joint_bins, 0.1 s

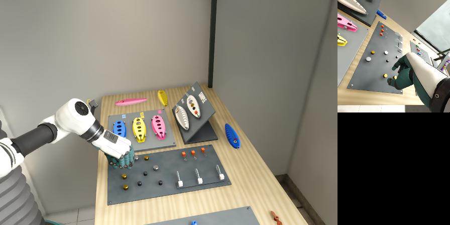R joints -33 48 115 1 -72 91, 282 -481 58, 0 0 -100, 49 -87 0, 16, tips 15 25 124, 15 68 125, 6 44 74, -10 41 66, -22 39 60. Torso joints 430. Base. Camera -148 -978 646, 69 49 -53, 56 -83 -4

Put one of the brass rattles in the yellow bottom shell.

128 128 128 128 128 128 42 128 128 128 128 128 128 128 128 128 128 128 128 128 128 128 128 128 128 128
